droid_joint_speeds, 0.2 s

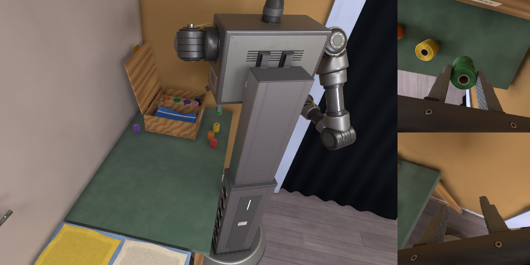R joints -33 14 -3 133 -13 -54 16, 341 -249 188, 69 13 -72, 20 -98 2, 50. L joints 70 0 -114 84 -64 -18 -117, 419 19 119, 1 0 -100, 93 -36 1, 37. Torso joints 941. Base. Camera -757 387 969, 74 -16 -65, -16 -99 6

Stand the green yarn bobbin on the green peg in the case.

[0.00, 0.00, 0.00, 0.00, 0.00, 0.00, 0.00, 0.55, 0.21, 0.16, 0.11, 0.28, -0.15, 0.09, 0.10, 0.75, 0.000, 0.000, 0.000, 0.00]
